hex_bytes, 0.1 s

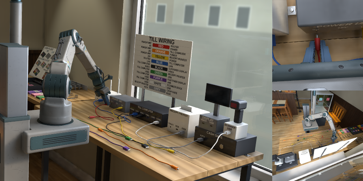R -143 553 2325, 37 88 29, 63 -1 -78, 12. Base. Camera 1410, 1 19 98, 100 -7 0

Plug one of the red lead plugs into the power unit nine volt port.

817801816800800800FFF800800800
